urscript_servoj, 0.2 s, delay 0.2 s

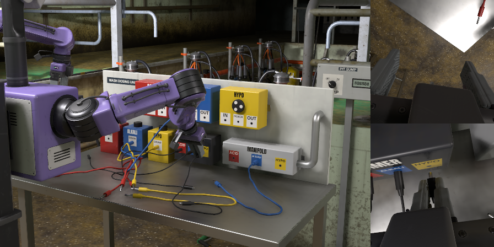R joints 120 50 43 101 -95 -48 73, 631 -281 81, 58 0 -82, 0 -100 0, 11. L joints 166 24 24 105 -4 -96 -6, 442 230 282, -6 13 -99, -91 -42 0, 94. Torso joints 670. Base. Camera -1002 -1210 610, 84 51 -22, 52 -86 0
servoj([2.0944, 0.8645, 0.7497, 1.7575, -1.6622, -0.8384, 1.2817]) # right
rq_move(224) # right
servoj([2.8962, 0.4118, 0.4219, 1.8314, -0.0720, -1.6694, -0.1019]) # left
rq_move(0) # left
set_torso([0.670])
set_base([0.000, 0.000, 0.0000])

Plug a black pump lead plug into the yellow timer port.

servoj([2.0680, 0.8204, 0.7622, 1.6834, -1.6177, -0.8168, 1.2340]) # right
rq_move(254) # right
servoj([2.8949, 0.4111, 0.4222, 1.8302, -0.0719, -1.6694, -0.1020]) # left
set_base([0.000, 0.000, -0.0002])
